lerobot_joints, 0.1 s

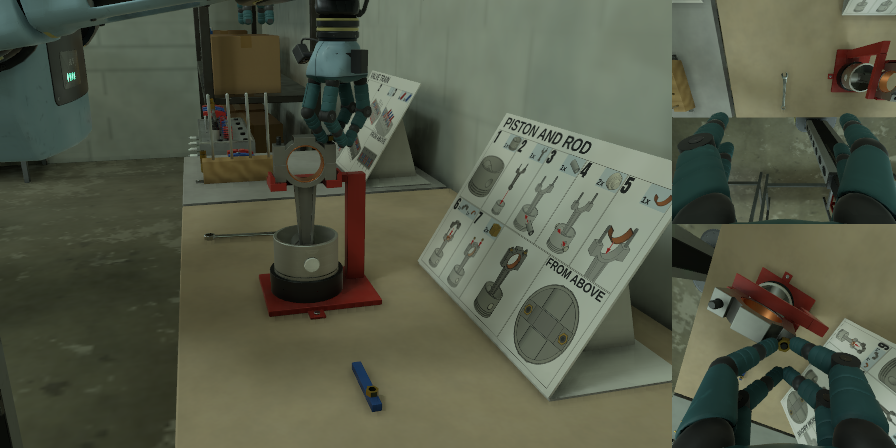R joints 101 7 -94 80 101 -89 42, 461 42 256, 0 0 -100, 86 51 0, 9, tips 18 -13 130, 19 13 130, -19 4 130, -19 -7 130. L joints 147 72 -115 108 -65 113 -53, 377 346 421, 0 0 -100, 0 -100 0, 112, tips 19 66 131, 19 -66 131, -19 -66 131, -19 66 131. Torso joints 741. Base. Camera 272 -795 416, 21 92 -33, 98 -22 0
{"right_j1.pos": 100.8, "right_j2.pos": 6.7, "right_j3.pos": -94.5, "right_j4.pos": 79.7, "right_j5.pos": 101.2, "right_j6.pos": -88.7, "right_j7.pos": 41.6, "right_grip.pos": 8, "right_thumb_x.pos": 18.0, "right_thumb_y.pos": -12.7, "right_thumb_z.pos": 130.3, "right_index_x.pos": 18.6, "right_index_y.pos": 12.8, "right_index_z.pos": 130.3, "right_middle_x.pos": -18.6, "right_middle_y.pos": 4.3, "right_middle_z.pos": 130.4, "right_ring_x.pos": -18.6, "right_ring_y.pos": -6.8, "right_ring_z.pos": 130.3, "left_j1.pos": 146.6, "left_j2.pos": 72.4, "left_j3.pos": -114.6, "left_j4.pos": 107.7, "left_j5.pos": -64.8, "left_j6.pos": 113.2, "left_j7.pos": -53.0, "left_grip.pos": 100, "left_thumb_x.pos": 18.6, "left_thumb_y.pos": 66.1, "left_thumb_z.pos": 131.0, "left_index_x.pos": 18.6, "left_index_y.pos": -66.1, "left_index_z.pos": 131.1, "left_middle_x.pos": -18.6, "left_middle_y.pos": -66.1, "left_middle_z.pos": 131.1, "left_ring_x.pos": -18.6, "left_ring_y.pos": 66.1, "left_ring_z.pos": 131.0, "t1.pos": 740.8, "forward.pos": 0.0, "left.pos": 0.0, "turn_left.pos": 0.0}

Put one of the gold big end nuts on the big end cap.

{"right_j1.pos": 100.8, "right_j2.pos": 6.6, "right_j3.pos": -94.5, "right_j4.pos": 79.8, "right_j5.pos": 101.2, "right_j6.pos": -88.7, "right_j7.pos": 42.3, "right_grip.pos": 0, "right_thumb_x.pos": 18.6, "right_thumb_y.pos": -4.6, "right_thumb_z.pos": 127.1, "right_index_x.pos": 18.6, "right_index_y.pos": 1.4, "right_index_z.pos": 125.7, "right_middle_x.pos": -18.6, "right_middle_y.pos": -9.3, "right_middle_z.pos": 123.5, "right_ring_x.pos": -18.6, "right_ring_y.pos": 6.2, "right_ring_z.pos": 124.1, "left_j1.pos": 146.6, "left_j2.pos": 72.4, "left_j3.pos": -114.6, "left_j4.pos": 107.7, "left_j5.pos": -64.9, "left_j6.pos": 113.2, "left_j7.pos": -53.1, "left_grip.pos": 100, "left_thumb_x.pos": 18.6, "left_thumb_y.pos": 66.1, "left_thumb_z.pos": 131.0, "left_index_x.pos": 18.6, "left_index_y.pos": -66.1, "left_index_z.pos": 131.1, "left_middle_x.pos": -18.6, "left_middle_y.pos": -66.1, "left_middle_z.pos": 131.1, "left_ring_x.pos": -18.6, "left_ring_y.pos": 66.1, "left_ring_z.pos": 131.0, "t1.pos": 740.8, "forward.pos": 0.0, "left.pos": 0.0, "turn_left.pos": 0.0}
